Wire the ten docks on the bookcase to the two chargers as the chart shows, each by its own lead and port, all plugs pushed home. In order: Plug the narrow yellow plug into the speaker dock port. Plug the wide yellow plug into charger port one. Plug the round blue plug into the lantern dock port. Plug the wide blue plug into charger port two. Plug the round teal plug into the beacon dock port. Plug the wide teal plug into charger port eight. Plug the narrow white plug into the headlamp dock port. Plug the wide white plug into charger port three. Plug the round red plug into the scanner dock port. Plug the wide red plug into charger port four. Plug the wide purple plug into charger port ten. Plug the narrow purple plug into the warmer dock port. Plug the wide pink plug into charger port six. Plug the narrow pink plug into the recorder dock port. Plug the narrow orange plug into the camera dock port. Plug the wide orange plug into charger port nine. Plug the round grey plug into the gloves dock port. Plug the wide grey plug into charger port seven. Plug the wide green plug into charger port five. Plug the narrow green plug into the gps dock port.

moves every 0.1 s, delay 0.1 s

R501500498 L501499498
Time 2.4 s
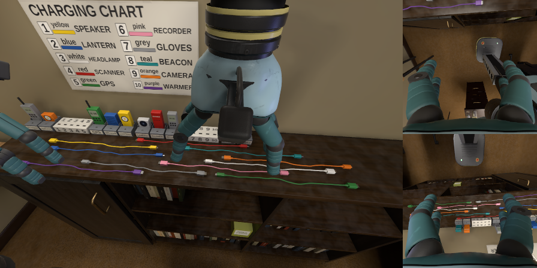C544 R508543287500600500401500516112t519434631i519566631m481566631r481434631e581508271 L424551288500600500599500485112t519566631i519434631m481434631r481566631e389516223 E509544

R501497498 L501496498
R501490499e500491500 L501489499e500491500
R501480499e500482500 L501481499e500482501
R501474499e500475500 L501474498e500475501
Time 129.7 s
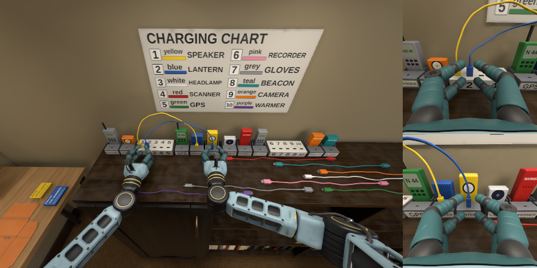C543 R513626357500511599600500500018t519483631i519517631m481517631r481483631e582606272 L439626358500499600600499500013t519514631i519485631m481485631r481515631e407613235 E500543

R541478473 L511478470
R535481480 L511481477
R521488489 L507488487
L502494495500500500500
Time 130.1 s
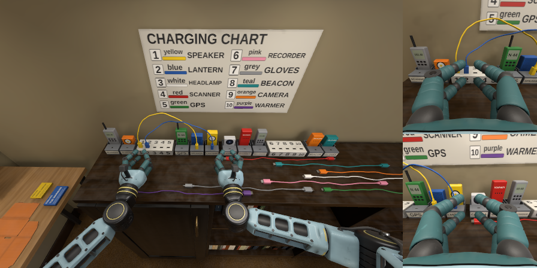C543 R526619347500502600600501500018t519483631i519517631m481517631r481483631e596603265 L443619347500501600600500500013t519514631i519485631m481485631r481515631e402610228 E500543

hold
hold
hold
Le497498503
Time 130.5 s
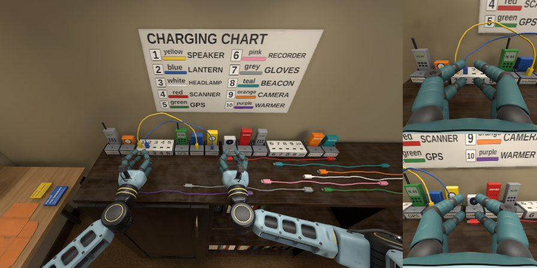C543 R528618346500501600600501500018t519483631i519517631m481517631r481483631e598602264 L443618346500502600600500500013t519514631i519485631m481485631r481515631e402609227 E500543

L502499499e485490513
Le473480525
Le468472533
Le471469535
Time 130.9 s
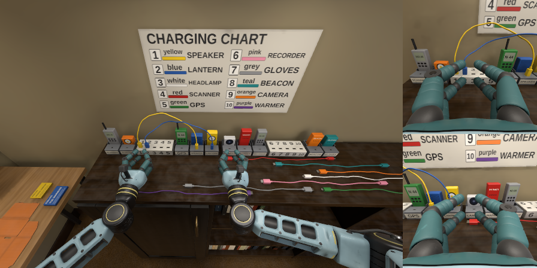C543 R528618346500501600600501500018t519483631i519517631m481517631r481483631e598602264 L444618346500501600600500500013t519514631i519485631m481485631r481515631e397606232 E500543

Le476469534
L500499498e481471532
L501499498e485473530
Le489475528
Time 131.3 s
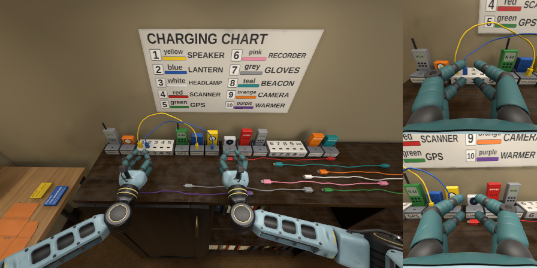C543 R528618346500501600600501500018t519483631i519517631m481517631r481483631e598602264 L444618346500501600600500500013t519514631i519485631m481485631r481515631e388595244 E500543

L501499500500501500500e492476527
Le495477525
Le497478524
L500500499
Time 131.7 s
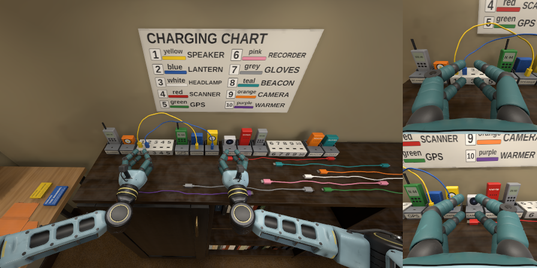C543 R528617346500501600600501500018t519483631i519517631m481517631r481483631e598602264 L444618346501501600600500499013t519514631i519485631m481485631r481515631e385586254 E500543

hold
hold
hold
R505499498501495496500m500501500 L500498497499505504500t500505500i500495500m500495500r500505500
